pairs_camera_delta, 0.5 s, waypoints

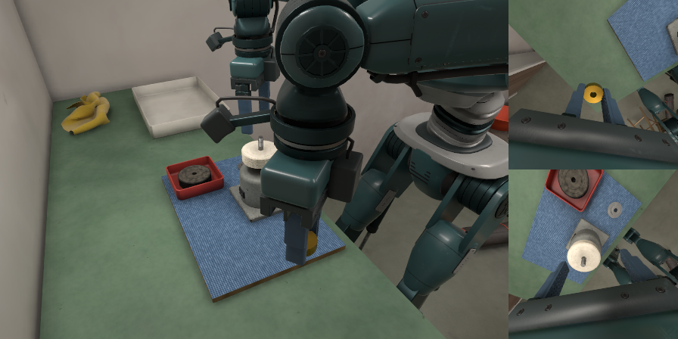R 4 -105 674, 5 83 56, 34 -54 77, 90. L 52 75 372, 3 82 57, 44 -52 73, 29. Base. Camera 489, -3 -83 -56

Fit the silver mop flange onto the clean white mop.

R: position x=-23 y=-22 z=+96 | L: position x=+0 y=-1 z=+0 rotation rx=-0.1 ry=+0.0 rz=+0.0 grip=-28 | base forward=+0 left=+0 turn_left=+0.0
